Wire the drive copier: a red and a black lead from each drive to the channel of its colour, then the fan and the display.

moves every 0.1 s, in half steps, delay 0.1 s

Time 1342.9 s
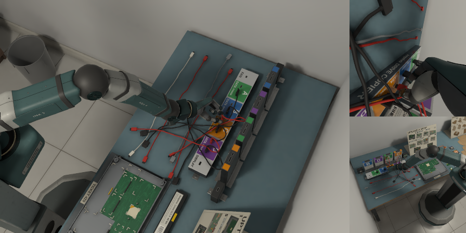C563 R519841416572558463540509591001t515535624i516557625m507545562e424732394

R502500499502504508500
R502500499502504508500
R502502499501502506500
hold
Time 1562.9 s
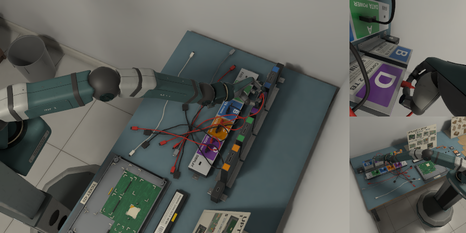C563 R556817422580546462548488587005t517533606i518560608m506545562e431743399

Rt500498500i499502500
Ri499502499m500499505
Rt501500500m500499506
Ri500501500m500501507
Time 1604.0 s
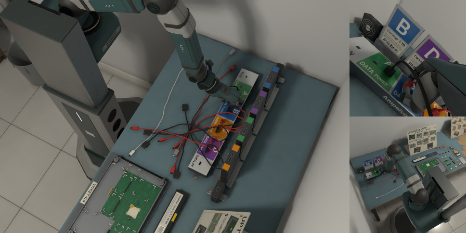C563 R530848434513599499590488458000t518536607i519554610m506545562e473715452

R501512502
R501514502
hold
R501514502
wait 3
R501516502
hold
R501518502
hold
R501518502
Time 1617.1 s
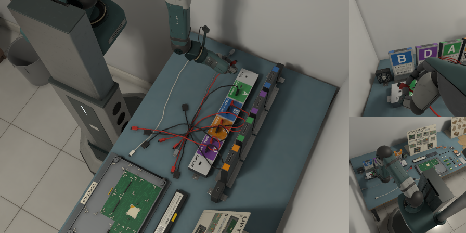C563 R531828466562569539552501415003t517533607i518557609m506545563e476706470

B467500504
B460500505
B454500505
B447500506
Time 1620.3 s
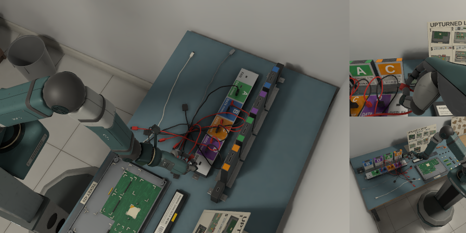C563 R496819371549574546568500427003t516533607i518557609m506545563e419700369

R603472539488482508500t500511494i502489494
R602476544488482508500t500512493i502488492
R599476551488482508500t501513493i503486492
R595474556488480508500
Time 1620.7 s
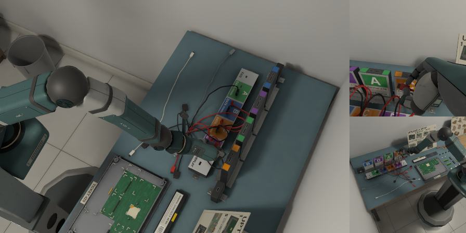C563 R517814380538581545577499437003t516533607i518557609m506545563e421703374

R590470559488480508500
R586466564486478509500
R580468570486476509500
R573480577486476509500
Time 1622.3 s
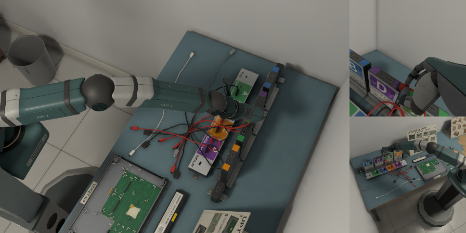C563 R545817408514592537593500464002t516534607i519557610m506545563e430733386

hold
R497504499505506497500
R497508499510510494500t501504498
R499510498513514494500t501503498i500494496m500500501
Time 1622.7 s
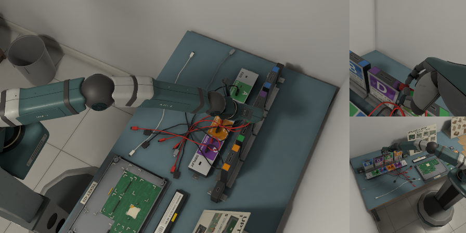C563 R545818408518590540592500461002t516534607i519557610m506545563e430732386

R499510498515514493500t501502499i500495497m500500502
R499508498516514492500m500499503
R497506499516514492500m500499503
R497508499515512490500m500499503
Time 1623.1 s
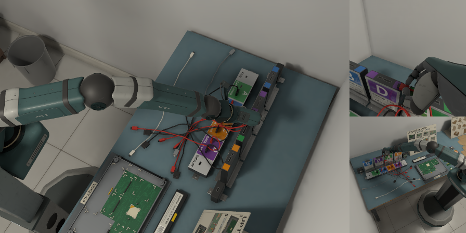C563 R545819408527584548587500451002t517533607i518557609m506544565e430731386

R498510501512510492500
R500514500507506496500
R500514500m500500501
R501518502i501496498
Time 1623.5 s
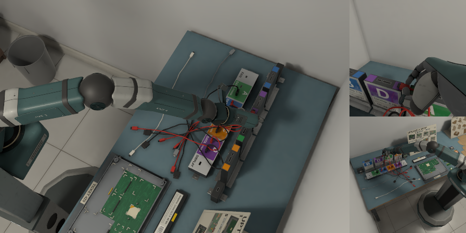C563 R545820408533579551585499447002t517533607i518557609m506544567e430731385

R501518502m500500501
Rm500500501
Rm500500501
Rm500500501
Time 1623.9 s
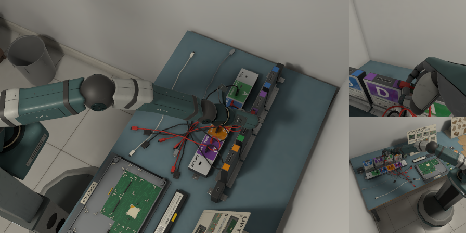C563 R545821408533579551585499447002t517533606i519557608m506543569e430732386

Rm500500501
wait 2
Rm500500501
Rt500504498i501494497
R500506500t500507497i501492496m500500499
R500504500t500510496i501490495m500500497
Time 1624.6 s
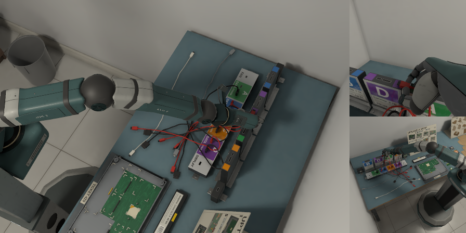C563 R545822408533579551585499447002t518533606i519557608m506543570e430732385

R500502500t501510496
Rm500500497
R500502500m500500497
hold
hold
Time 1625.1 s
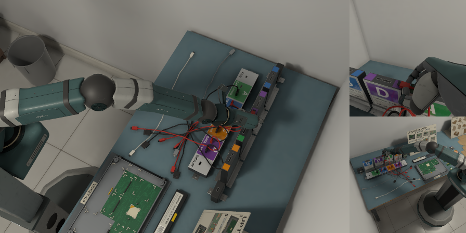C563 R545821408533579551585499447002t517533607i518557609m506543565e430732385

R497484502m500501498
R495468503
R486454509494494499500t501508496i502491495
R479454511487488499500t500506497i501493496m500501499
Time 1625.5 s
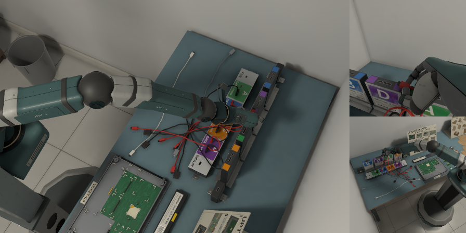C563 R544816409532580551586498448002t517533607i518557609m506544563e429726386

R476466511479482497500t500505498i501494497
R476482511475478494500
R478490510472476494500t501505498m500500501
R479492508471476495500
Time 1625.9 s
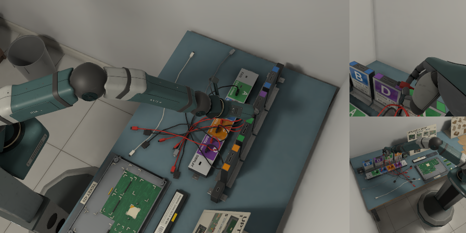C563 R539811410528587541592488463003t517533607i518557609m506545563e427718387

R478494507472476497500
R480494506473476496500
R479494504472476494500
R479492504472476494500
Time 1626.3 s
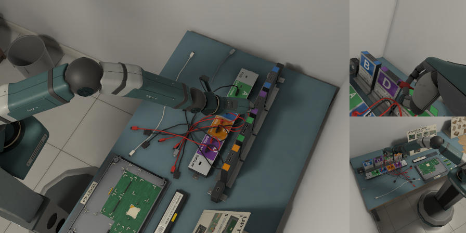C563 R534810410526593527596478484003t518533607i518557609m506545563e425713387

R478494502472476494500
R478494502472476494500
R478492502472476494500
R481492503472476494500
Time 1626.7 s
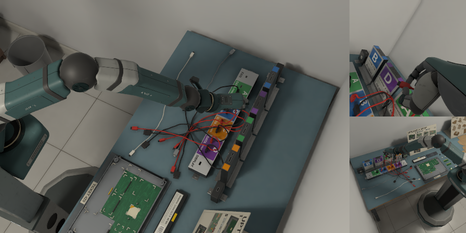C563 R530809410527596512596472506003t518533607i518557609m506545563e423708388

R485494502471476495500
R490496504472476497500
R499496506472478494500
R506498506474478493500
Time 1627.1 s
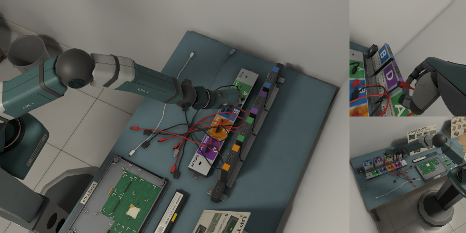C563 R528807410530595496592472528003t518533607i518557609m506545563e422706389

R514500508472478494500
R524500511472476494500
R530502514471476492500
R534504516471476492500
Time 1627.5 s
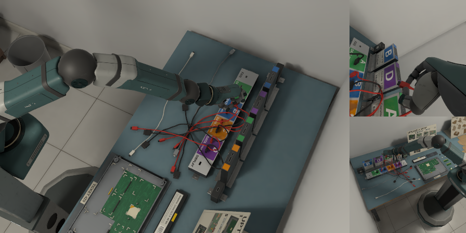C563 R533807412537591482584476549003t518533607i518557609m506545563e423710390

R537504517473478491500t500506497i501493496
R540504518473478491500t500505497
R538506516471478492500t500506497
R537504517471478492500t500505498
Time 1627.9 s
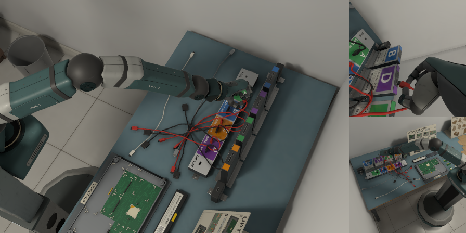C563 R541808415546584471573484567003t518533607i518557609m506545563e426719393

R533502519473478491500t500506497m500500499
R531500518473478491500t500507497i501492496
R531500518471478492500t500508496i502491495
R529500519470478490500t500509496i502490495
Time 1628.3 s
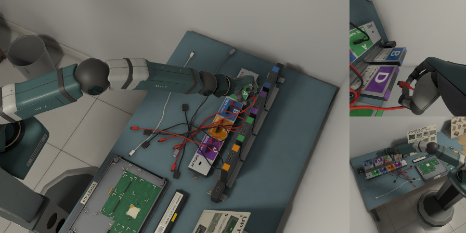C563 R549808418556574463560495580003t518533607i518557609m506545563e428728395

R526502519472478489500t501510495i502489494
R525502517472478489500i502490494
R522504517472478489500t501509496i502491495
R518510517473480491500t501510495i502490494
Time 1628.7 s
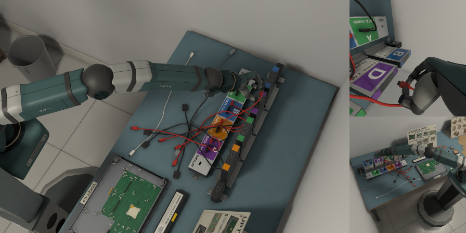C563 R555808421568561459545509589002t518533607i518557609m506545562e429738396

R512526511482486495500t501509496i502491495
R504538507t500506497i501493496
R501528502t500505498i501494497
R500510500
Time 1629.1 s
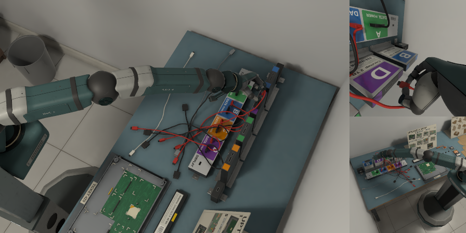C563 R557814423571557459540515590003t517533607i518557609m506545562e429747397

Rm500500501
hold
hold
R499500503502500492500
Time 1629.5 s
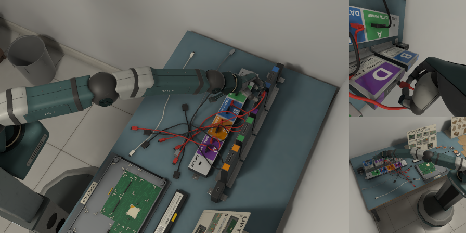C563 R556814423571556459540515590003t517533607i518557609m506545563e429748397

R497500502503500486500
R497502502503498486500
R497502502501500487500
R498502501502500492500
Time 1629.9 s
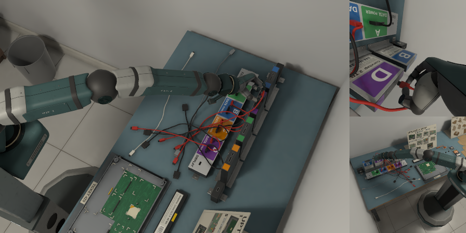C563 R556814423577550460541509591003t517533607i518557609m506545563e429744397

hold
hold
R500500500
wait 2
R499502498
hold
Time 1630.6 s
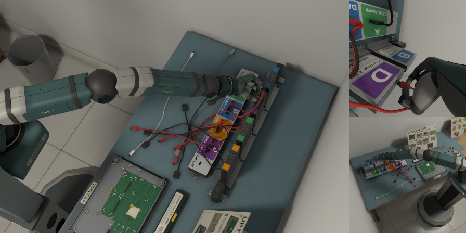C563 R556814423577549460541508591003t517533607i518557609m506545563e429744397

R499502498
R499502498
R499504498
hold
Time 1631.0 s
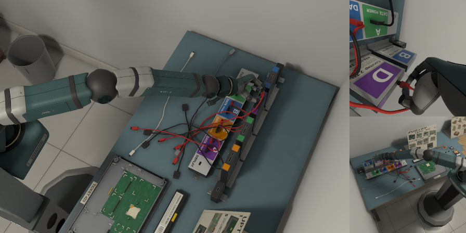C563 R556815423577549460541508591003t517533607i518557609m506545563e429744397

R497502499
hold
R499500498t501506497i501493496
R499500498t501505498i501494497
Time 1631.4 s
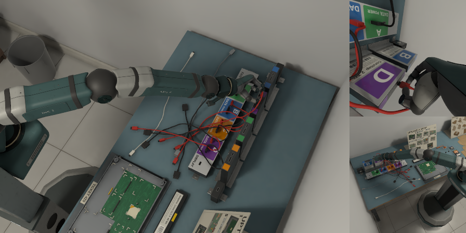C563 R556815423577549460541508591003t517533607i518557609m506545563e429743397

hold
hold
R499500503
R500500504
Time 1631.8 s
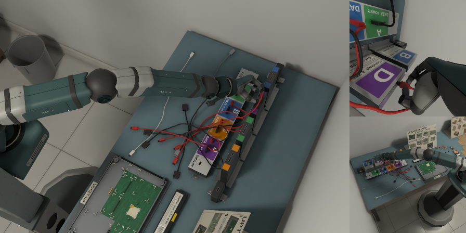C563 R555815423577549460541508591003t517533607i518557609m506545563e429743397

hold
R502500503
hold
R504500502
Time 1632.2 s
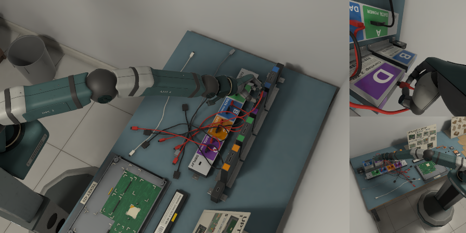C563 R556815424577549460541508591003t517533607i518557609m506545563e429744397

hold
R501502502
hold
hold
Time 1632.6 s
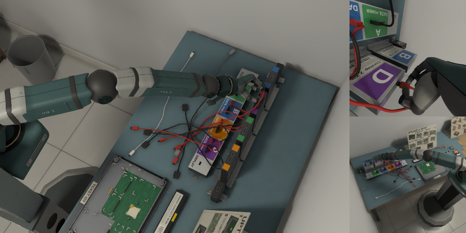C563 R556815424578549460541508591003t517533607i518557609m506545563e429744398

R500500500503502498500t501506497
R500500500508504495500i501493496
R499500498510504494500t502507496i502492495
R499500498510504494500t501506497i501493496m500500499
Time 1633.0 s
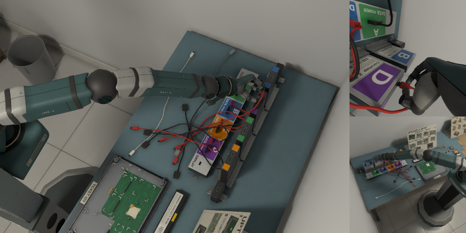C563 R556815424578549461543503590003t517533607i518557609m506545563e429744397

R501500497508504495500t502507497i502492496
R501502497507504496500t502508496i502491495
R499504498505502497500i502492496
R499506498503502498500t501506497i500493496
